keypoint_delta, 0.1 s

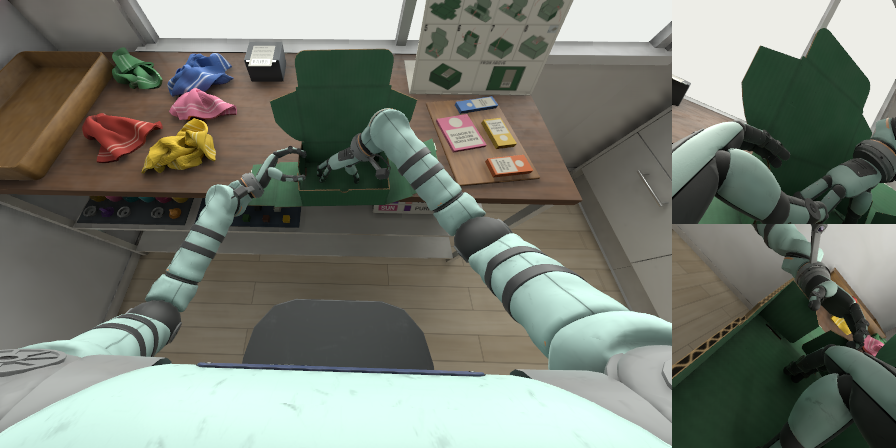R 5 522 372, -3 100 1, -100 -3 7, 81, tips 13 -9 102, 18 88 104, 3 90 105. L -91 460 369, 99 14 2, -1 25 -97, 54, tips 21 -7 105, 18 -73 106, 4 -74 105. Base. Head 2 55. Camera 1295, -1 91 41, 100 1 0

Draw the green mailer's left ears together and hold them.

R498513501496496499516502497t499503501i500501500m501494502 L499505502501500495501498504t492502500i500500500m499500500 B500500500
